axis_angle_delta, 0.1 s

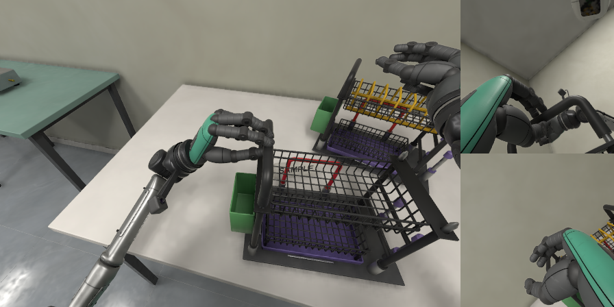R 536 -293 362, 88 48 -6, 48 -86 17, 25, tips 15 27 124, 23 67 125, 6 67 125, -10 40 66, -22 39 59. L 396 -53 280, -17 -99 3, 0 -3 -100, 11, tips 15 -32 124, 24 -58 126, 6 -58 125, -10 -41 58, -21 -38 55. Base. Head 0 34. Camera 167 0 486, 71 0 -71, 0 -100 0

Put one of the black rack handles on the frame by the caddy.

right position: 0.0 0.0 0.0; gripper: 2.5; thumb: 0.0 0.0 0.0; index: 0.0 -0.1 0.0; middle: 0.0 0.0 0.0; ring: 0.0 0.0 0.0; little: 0.0 0.0 0.0
left position: 0.0 0.0 -0.7; rotation: 0.72 -0.01 -0.69 0.1; gripper: 0.0; thumb: 0.2 -1.5 -0.5; index: -0.1 0.6 -0.2; middle: 0.0 0.7 -0.3; ring: 0.0 0.0 0.0; little: 0.1 -0.1 0.0
base: 0.0 0.0 0.0
head: -0.1 0.0
